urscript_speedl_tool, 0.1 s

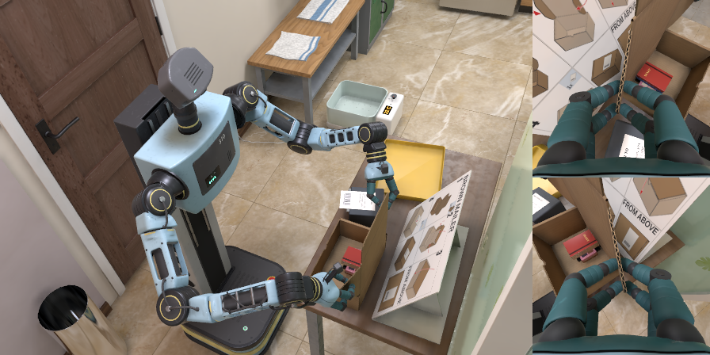R 81 1180 649, 63 70 33, 46 0 -89, 0, tips 18 -9 128, 19 3 130, -19 9 129, -19 -4 129. L 226 1180 928, 9 70 -71, -99 1 -12, 0, tips 18 8 129, 19 -5 130, -19 -9 130, -19 3 129. Base. Camera 1348, -8 74 67, 99 11 0

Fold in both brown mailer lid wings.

speedl(in_tool([-0.002, -0.038, -0.001, -0.50, 0.03, 0.46]), a=5) # right
rq_move(255) # right
set_thumb([0.000, 0.000, 0.000]) # right
set_index([0.000, 0.000, 0.000]) # right
set_middle([0.000, 0.000, 0.000]) # right
set_ring([0.000, 0.000, 0.000]) # right
speedl(in_tool([-0.002, 0.039, -0.001, 0.51, 0.03, -0.45]), a=5) # left
rq_move(255) # left
set_thumb([0.000, 0.000, 0.000]) # left
set_index([0.000, 0.000, 0.000]) # left
set_middle([0.000, 0.000, 0.000]) # left
set_ring([0.000, 0.000, 0.000]) # left
set_base([0.000, 0.000, 0.00])
